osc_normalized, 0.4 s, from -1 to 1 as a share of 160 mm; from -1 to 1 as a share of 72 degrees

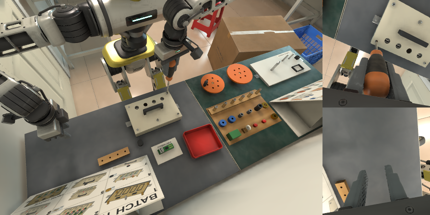R 291 -391 912, 0 0 -100, -100 9 0, 30. L 279 26 1005, -1 0 -100, 12 -99 0, 29. Base. Camera 607 -212 1451, -40 26 -88, 48 88 5

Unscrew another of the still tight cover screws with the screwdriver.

[0.000, 0.000, 0.000, 0.000, 0.000, 0.000, 0.46, -0.008, -0.145, 0.063, 0.000, 0.001, -0.337, 0.98, 0.000, 0.000, 0.000]
